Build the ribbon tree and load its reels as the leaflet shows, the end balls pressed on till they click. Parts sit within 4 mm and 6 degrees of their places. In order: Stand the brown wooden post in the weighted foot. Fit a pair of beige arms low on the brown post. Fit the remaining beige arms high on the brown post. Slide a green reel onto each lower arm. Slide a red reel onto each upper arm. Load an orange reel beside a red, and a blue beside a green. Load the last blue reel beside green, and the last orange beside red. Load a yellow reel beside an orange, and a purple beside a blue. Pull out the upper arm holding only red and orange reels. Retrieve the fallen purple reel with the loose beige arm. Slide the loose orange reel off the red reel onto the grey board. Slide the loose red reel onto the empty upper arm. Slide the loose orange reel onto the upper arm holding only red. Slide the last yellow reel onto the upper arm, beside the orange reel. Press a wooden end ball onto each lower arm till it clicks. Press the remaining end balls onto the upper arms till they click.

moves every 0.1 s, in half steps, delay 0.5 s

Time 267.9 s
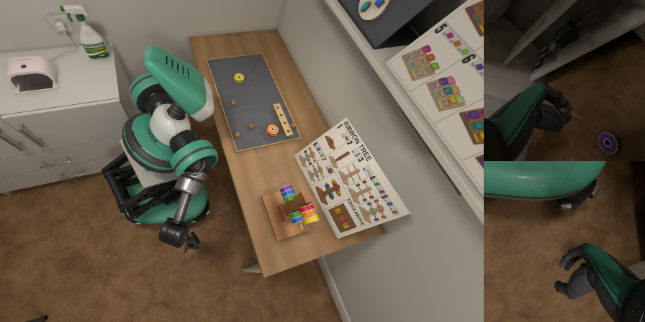C564 R469886277462575445540566564030t515524625i524569626m506569625r490540566l479539559e467751281 L465895472504600505422506437000t516460623i524446625m505445625r490457556l478458551e396781472

Le518494525
Le527492535
Le531492539
Le532492537
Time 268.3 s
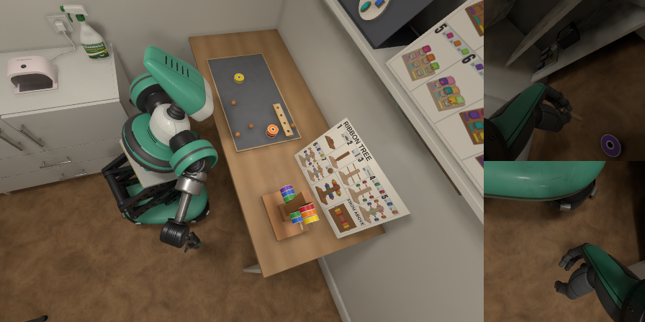C564 R470886277463575446540566564030t515524625i524569626m506569625r490540566l479539559e468751281 L465894472505600506422508437000t516460623i524446625m505445625r490457556l478458551e393781469

Le534492534
Le535492530
Le538492529
Le539492527
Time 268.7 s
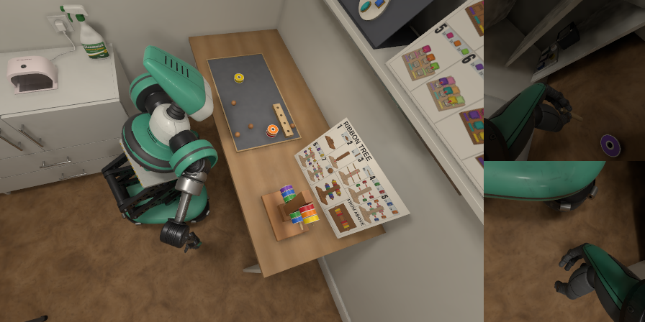C564 R470886277463575446540566564030t515524625i524569626m506569625r490540566l479539559e468751281 L465894472505600506422508438000t516460623i524446625m505445625r490457556l478458551e396780473

Le540492523
L498500499e541492521
Le544492520
Le545492517
